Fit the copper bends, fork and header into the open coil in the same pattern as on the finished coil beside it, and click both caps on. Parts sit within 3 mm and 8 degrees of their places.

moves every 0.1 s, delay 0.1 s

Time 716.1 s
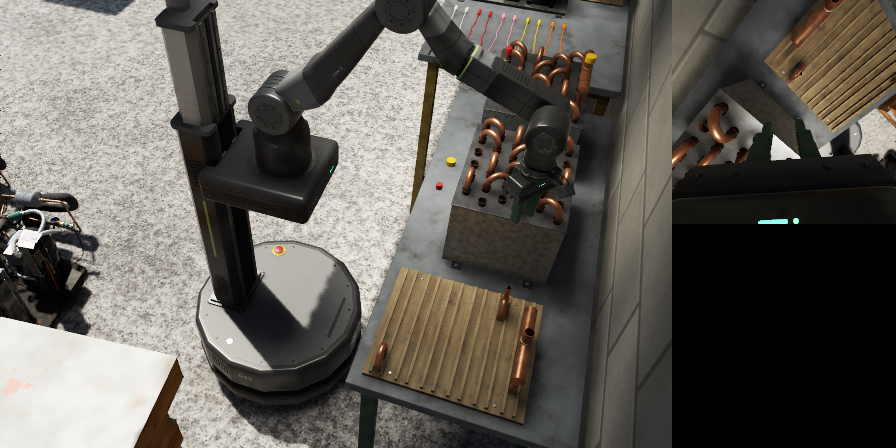C548 R599753486500600500413500451030e532649532

R457512473500515500500
R457513472499516500500
R457514472499516501500
R458515473500515501500
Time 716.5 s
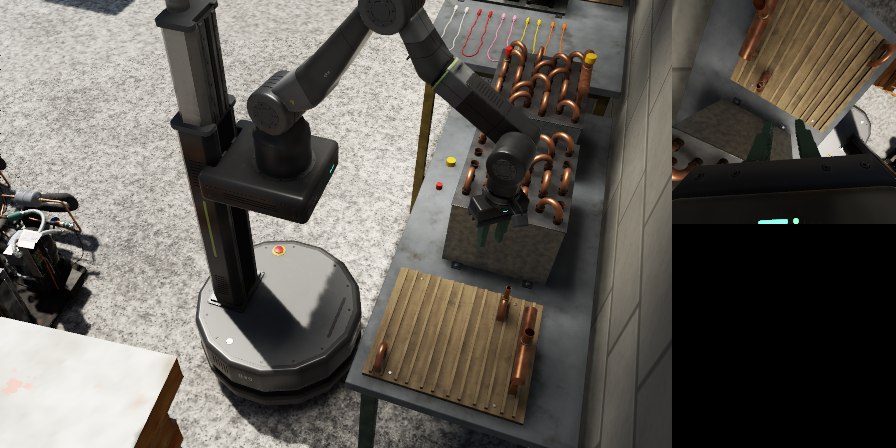C548 R578760471501600500403501476030e524646522

R458516473500515500500
R458516473500516500500
R458517474500516500500
R458518474499515500500
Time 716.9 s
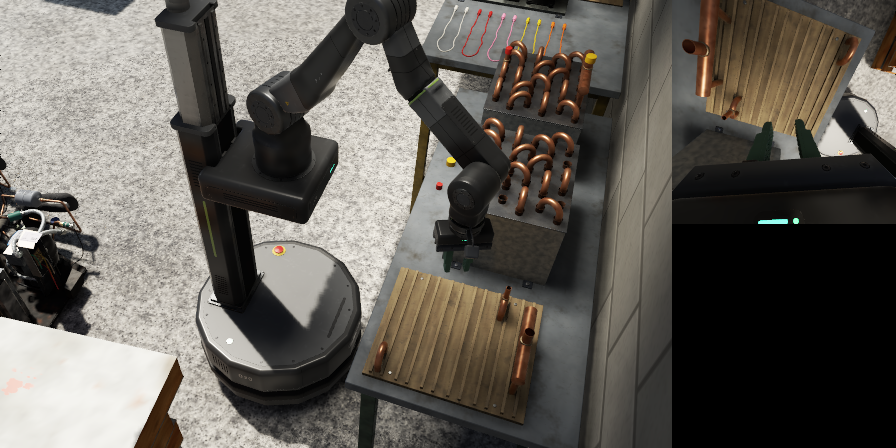C548 R560767459501600501400501500030e518647513

R459519473499515501500
R459520474500516501500
R460522475500515500500
R461522475499514500500
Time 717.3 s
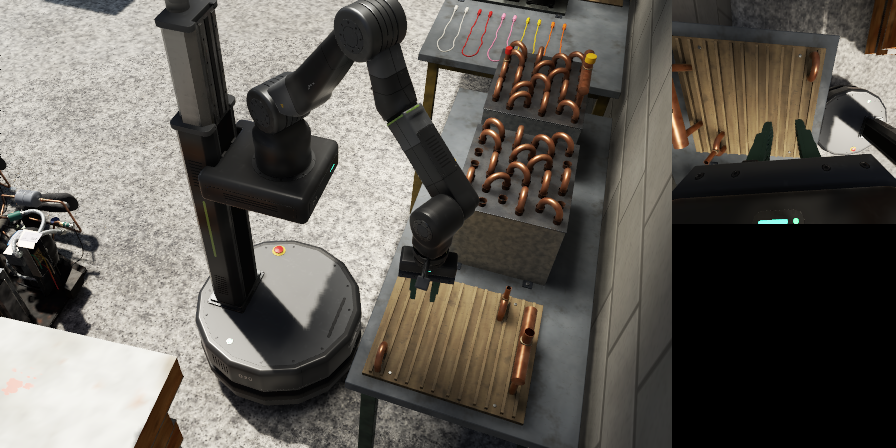C548 R542776447500600501403500524030e513651502

R463525477
R468527480500502500500
R479526487
R489522494
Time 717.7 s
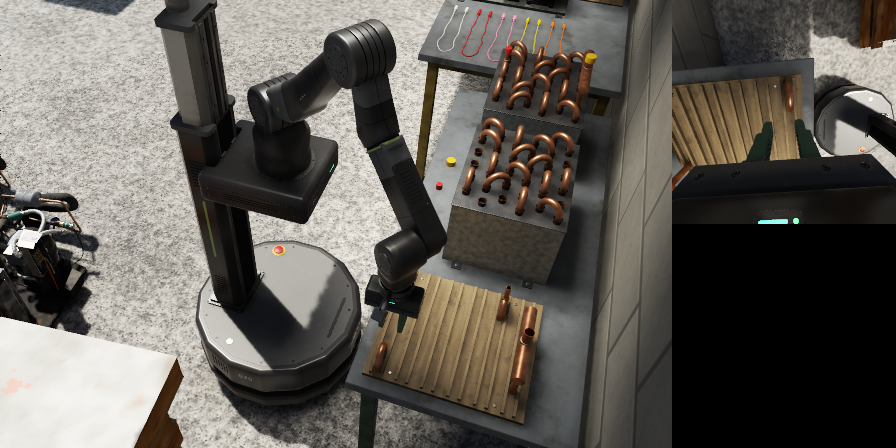C548 R527788436500600501406500534030e510658491

R496516499
R498510501
R499504501
hold
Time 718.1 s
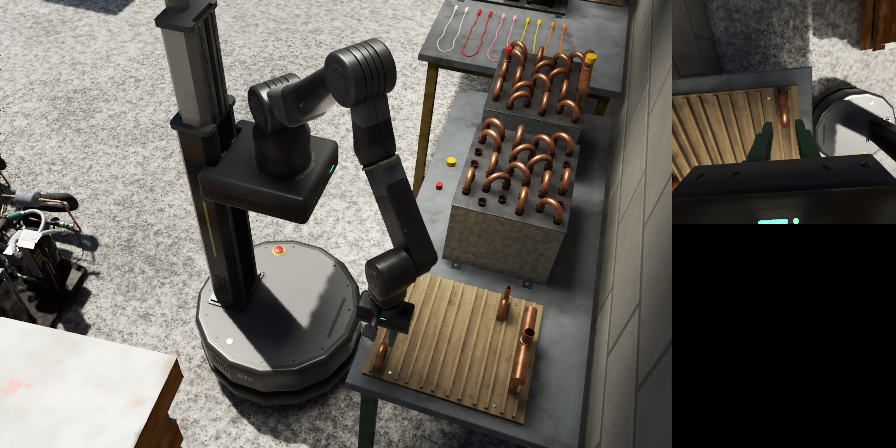C548 R525795435500600501406500533030e511662489

hold
R500499501
hold
R500499502
R501499502
hold
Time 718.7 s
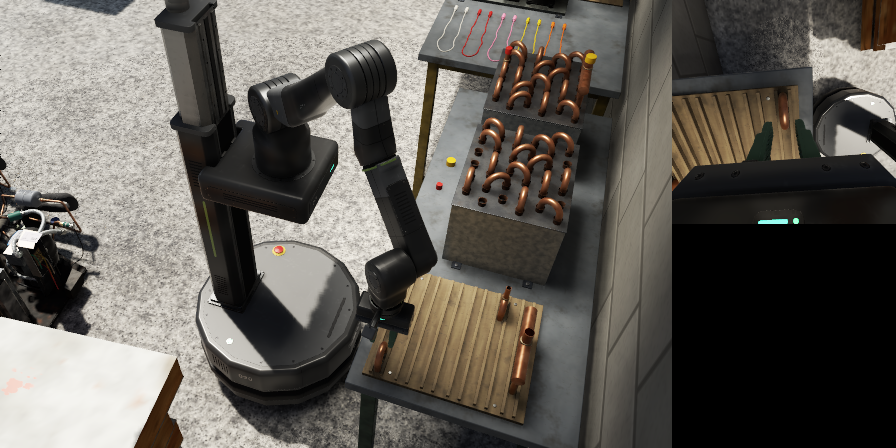C548 R526795435500600500406500533030e511662489

hold
hold
R499508501
R499517501
R499524501
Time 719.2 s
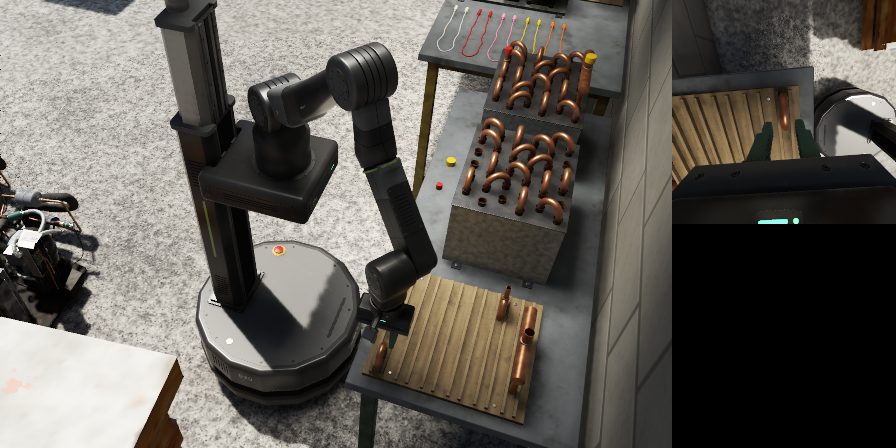C548 R525799435500600501406500533030e512664487

R500526501
R500520502
R500511501
R499504501
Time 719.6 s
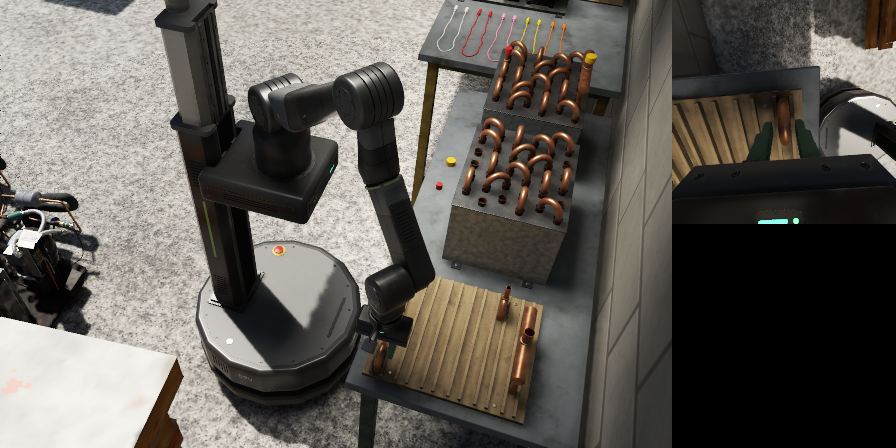C548 R526808436500600501406500533030e514670483

hold
hold
R500499501499500500470
hold
hold
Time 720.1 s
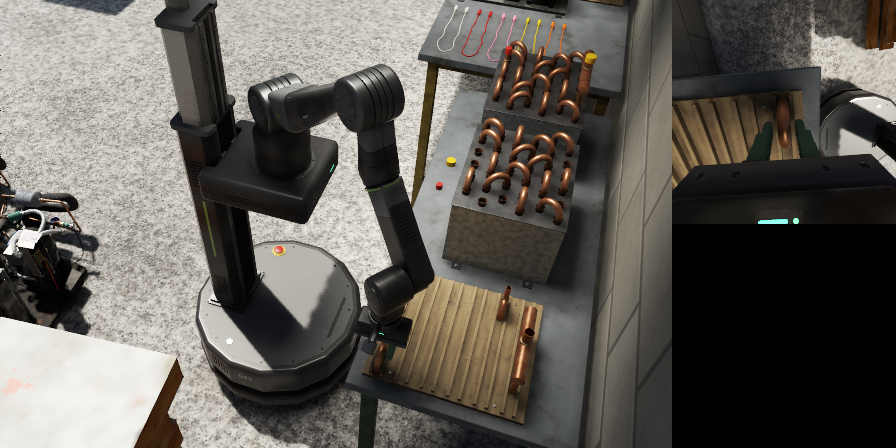C548 R526808436500600500406500533030e515671483

hold
hold
hold
hold
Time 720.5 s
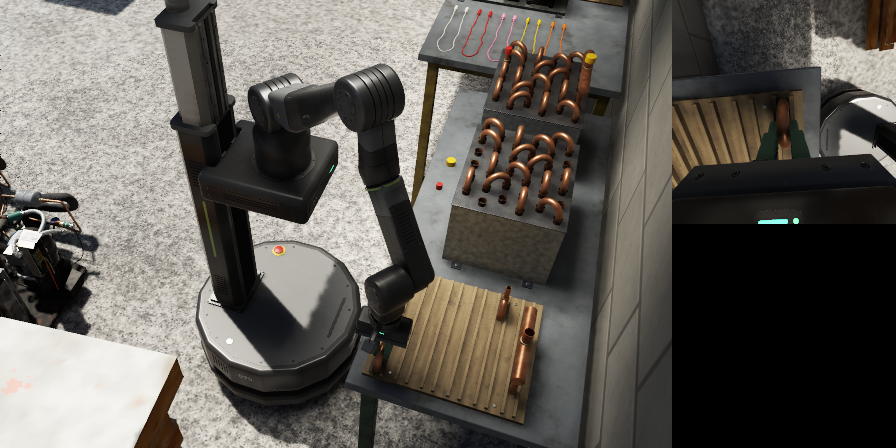C548 R526808436500600500406500533014e515671483

hold
R499493501
R500486502
R504476506
R510470513500501500500
R518465522500506500500
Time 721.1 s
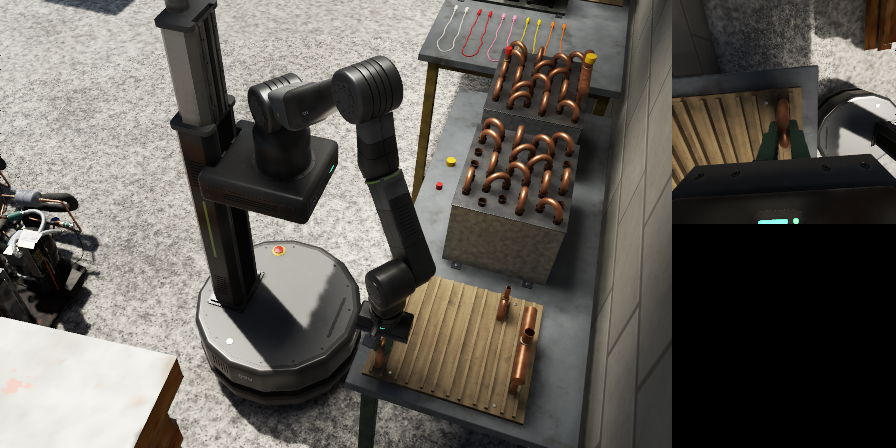C548 R527801437500600500406500534014e514663489

R524464529500512500500
R528465533501515500500
R529468535501517500500
R530470535500517500500
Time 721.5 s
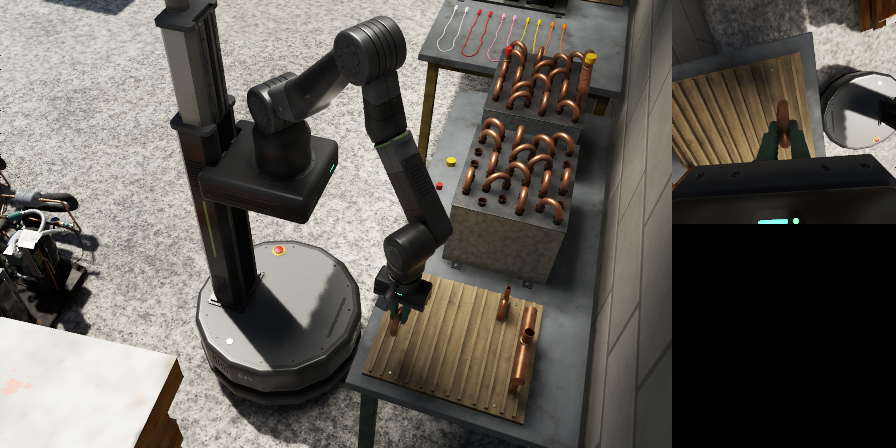C548 R538786450500600500414500550014e516652503

R530470536500517500500
R530471537501517500500
R531473537501517500500
R531474537500517500500
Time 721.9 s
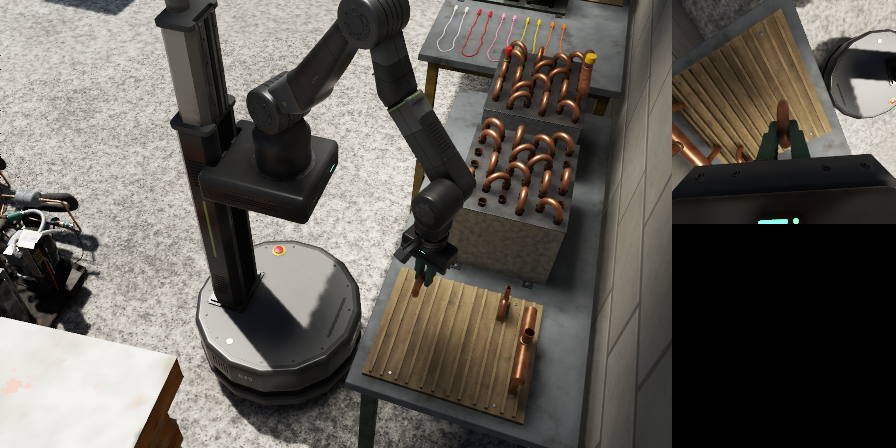C548 R550775464500600500427500569014e517646515

R532474537500517500500
R532474538500517499500
R532475538500517499500
R532477538501517500500
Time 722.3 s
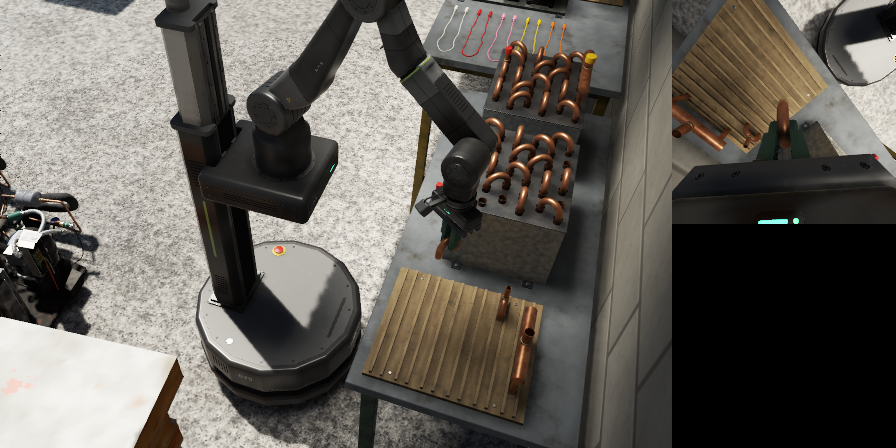C548 R566762482500600499450500587014e517639531

R532478538501517500500
R533480538500517500500
R533482539500516500500
R532486538500511499500
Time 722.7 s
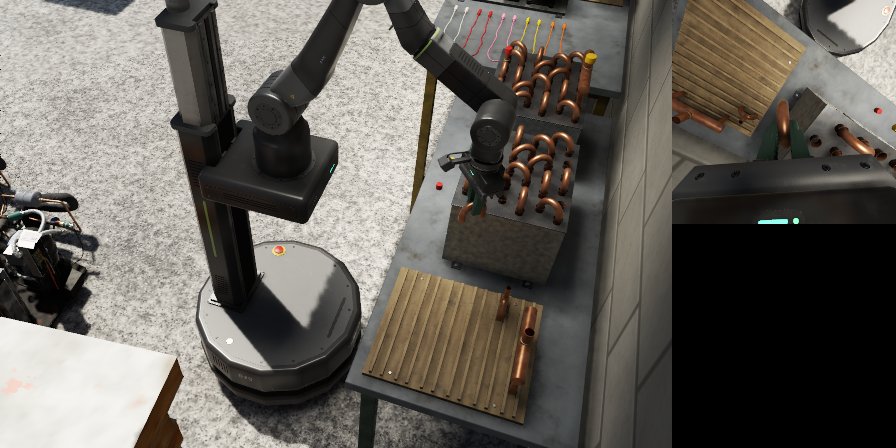C548 R580753499499600500474500597014e520638541

R530491535500505499500
R521500525
R512509515501501500500
R505511506
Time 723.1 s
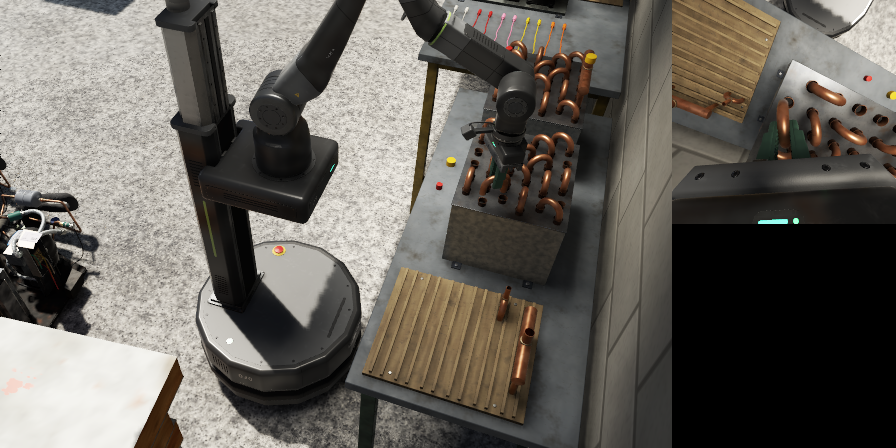C548 R591751512500600499482500598014e524639546

R500509501
R498505500
hold
hold
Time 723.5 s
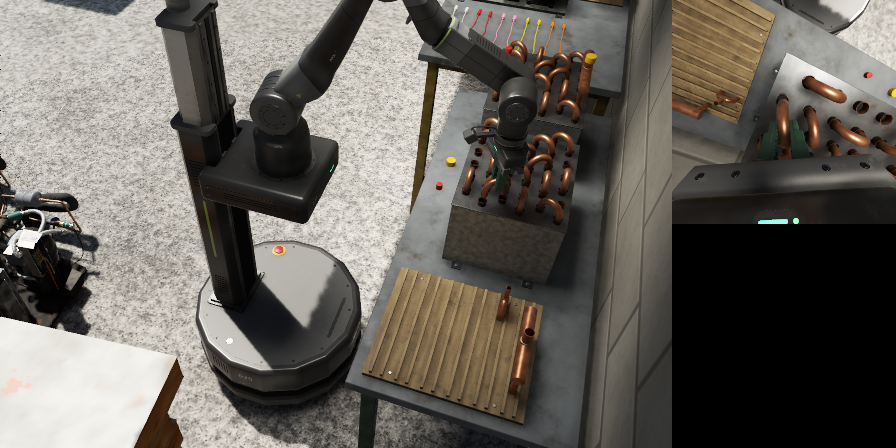C548 R592755513500600500482500598014e525640546

hold
hold
hold
R498499499
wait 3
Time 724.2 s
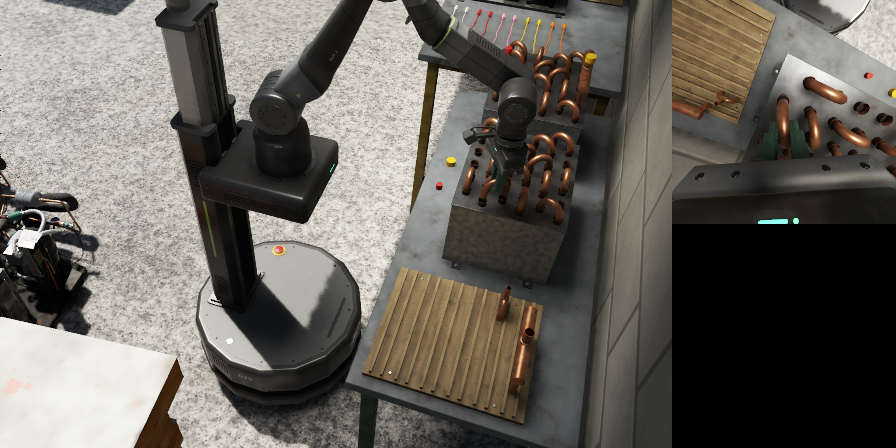C548 R592754513500600500482500598014e525640546

R499504500
R498508500
R498510500
R499510500
R499509500
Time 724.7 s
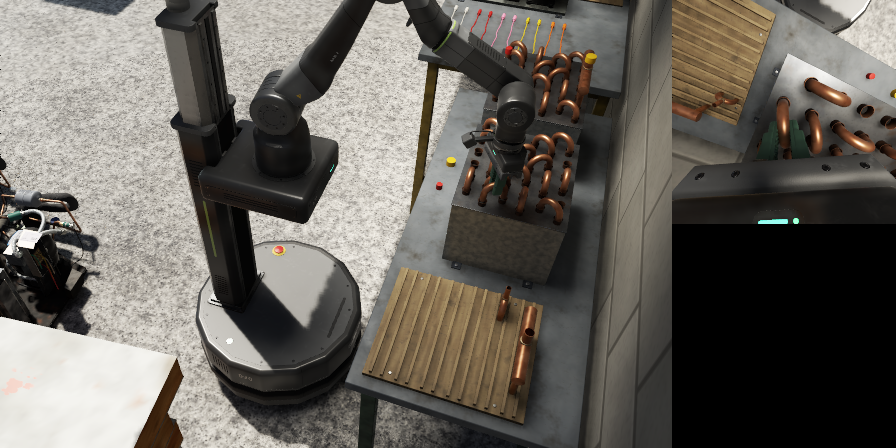C548 R592758513500600500482500598014e527641545

R499508500
R498505500
hold
hold
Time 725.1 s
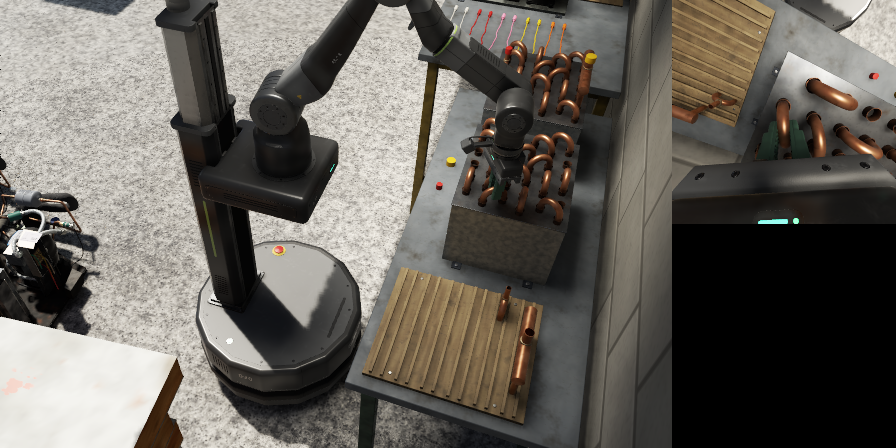C548 R592761513500600500482500598014e528643545

R498501500500500500516
hold
hold
hold
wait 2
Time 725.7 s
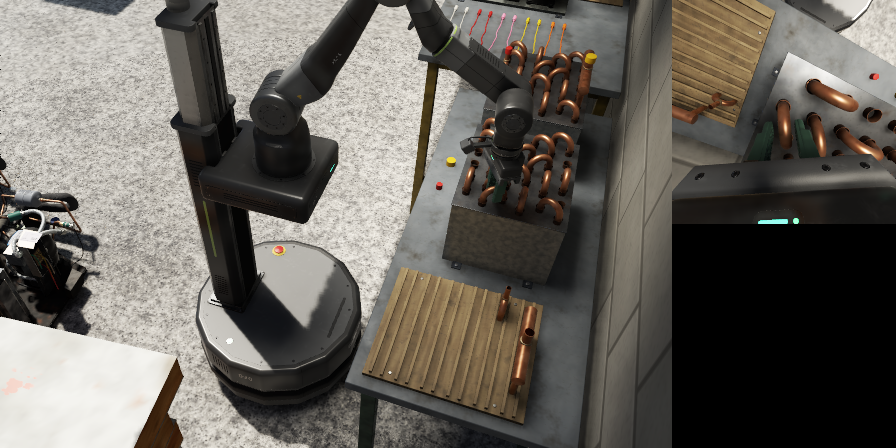C548 R592761513500600500482500598030e528643545

hold
hold
R500493501
R500486500
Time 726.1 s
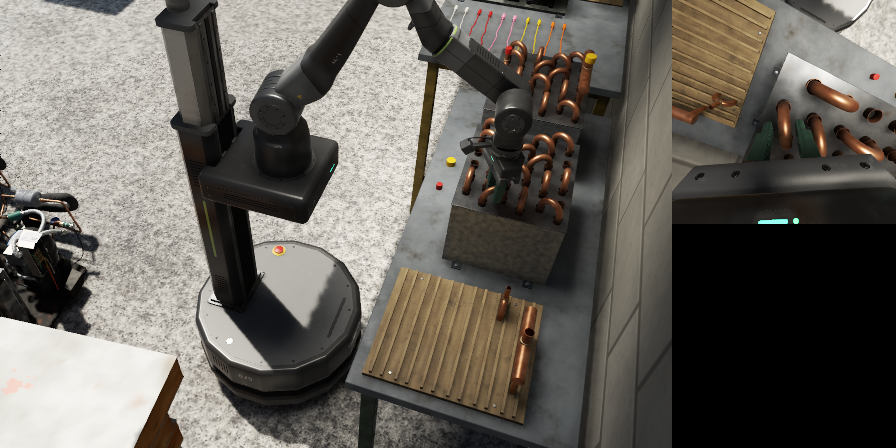C548 R592760513500600500482500598030e528642545

R499480499
R499477496
R501483488500499500500
R503493479500497500500
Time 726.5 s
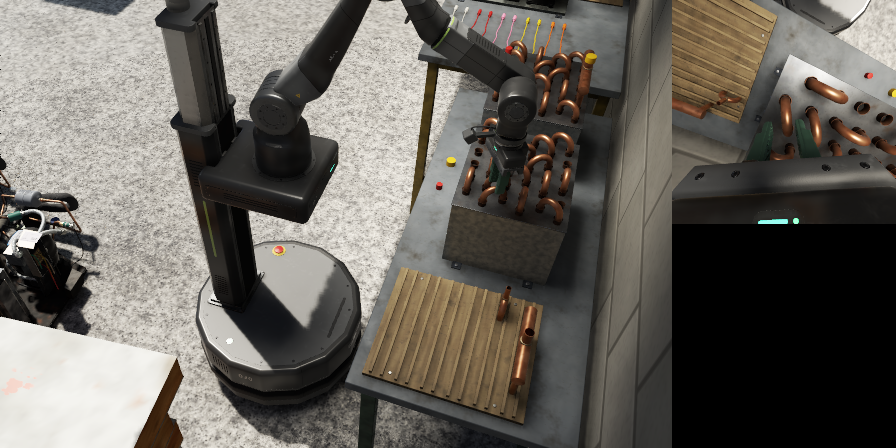C548 R592752511500600500482500598030e524640545

R503503475500491500500
R502506476500484500500
R502508477500482500500
R502510478499482500503
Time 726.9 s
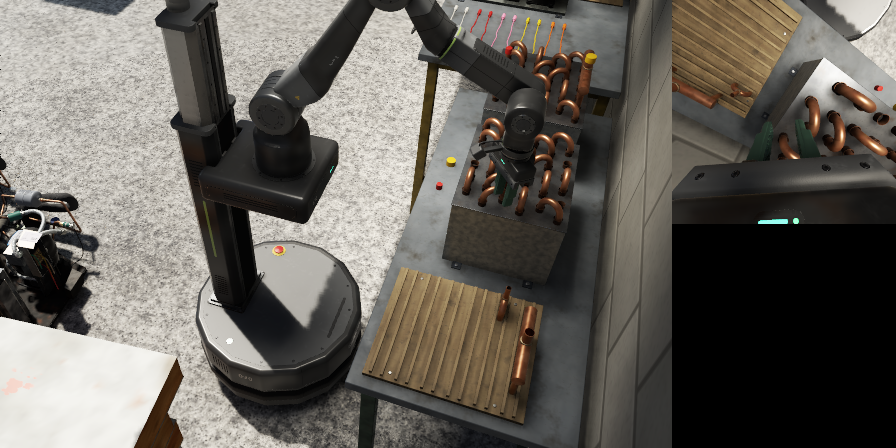C548 R594754500500600501462499593030e528644539

R503511478499481500500
R503512479500481500500
R502512479500482500500
R502513480500482500500
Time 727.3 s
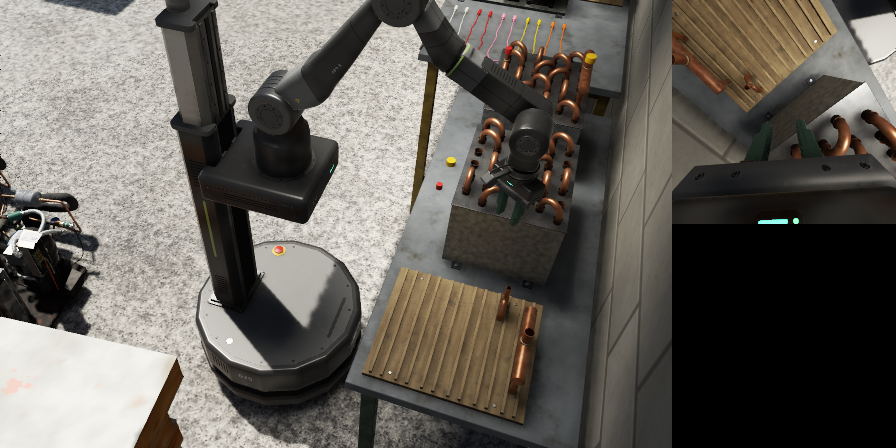C548 R595759491499600500440499580033e531647534

R502513481500481499500
R502514481500481499500
R502515481499482500500
R502516481499482500500
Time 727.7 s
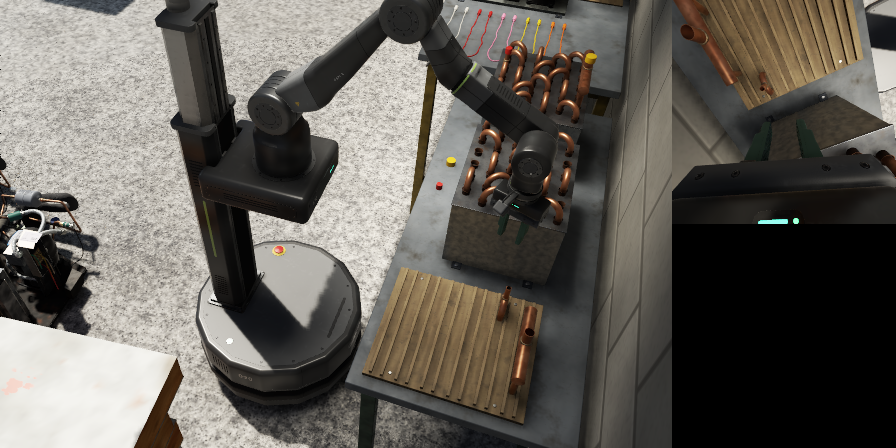C548 R597766481500600500418500557033e536654527

R502516482500482500500
R502517483500483500500
R502521483500488499500
R502526483500493499500
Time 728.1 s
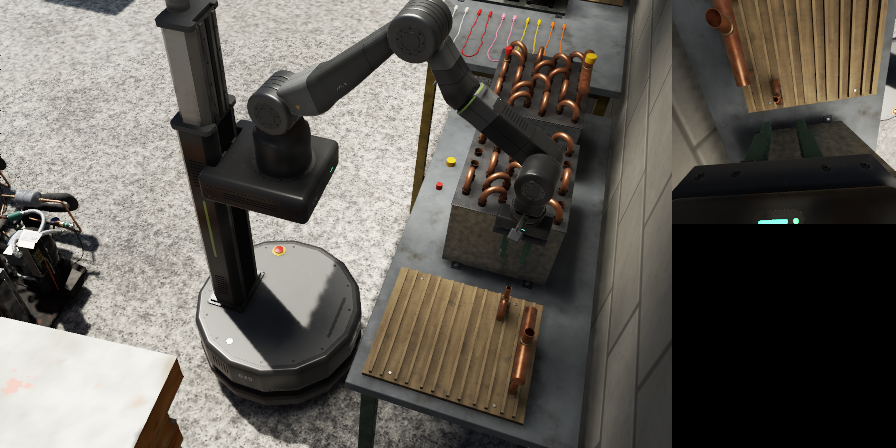C548 R598775473500600500407500536033e541661521

R501528488
R500526493
R500519498
R500511500
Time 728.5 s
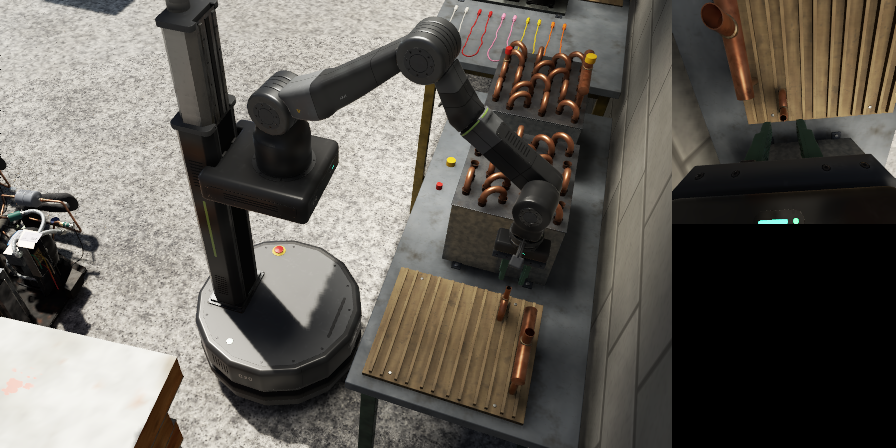C548 R599786469500600500406500534033e545669517

R499504501
R499500501
hold
hold
hold
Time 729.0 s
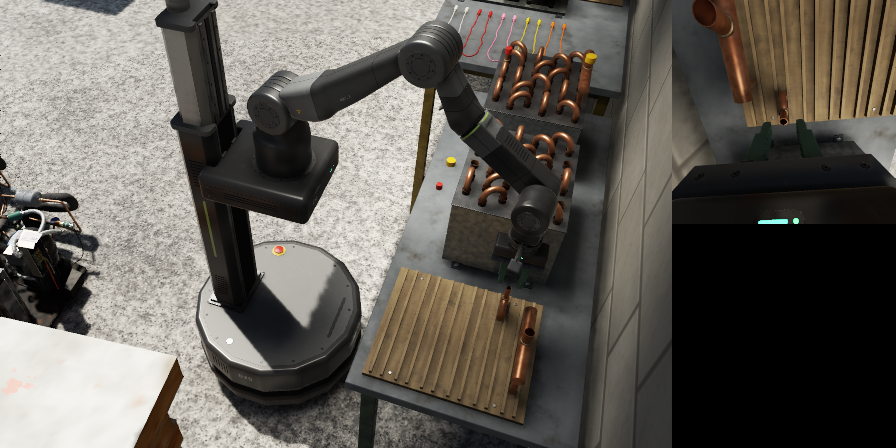C548 R599787469500600500406500534033e545670517

hold
R500499502
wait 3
R499507500
R499517501
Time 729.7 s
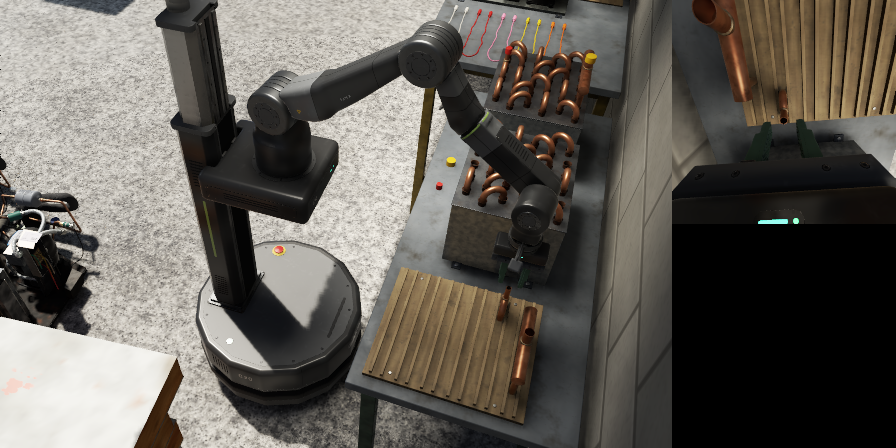C548 R599787470500600500406500534033e545670517

R500526501
R500531501
R500531501
R500527501
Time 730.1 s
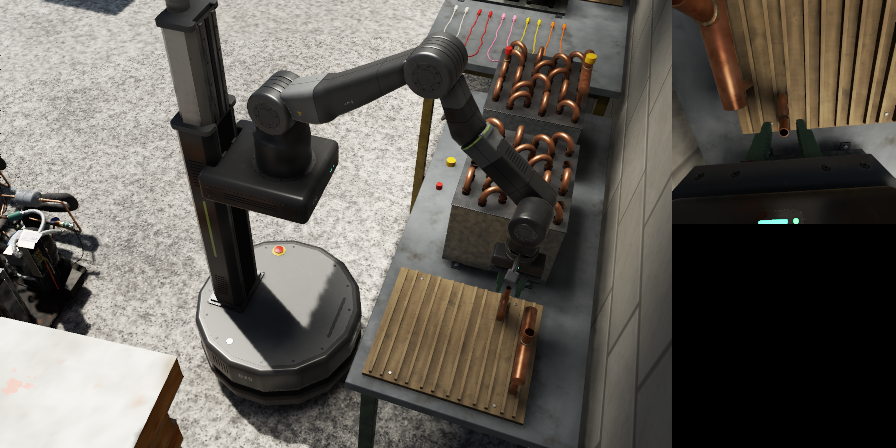C548 R599800470500600500406500534033e550678515

R500518501
R499510501
R499504501
hold
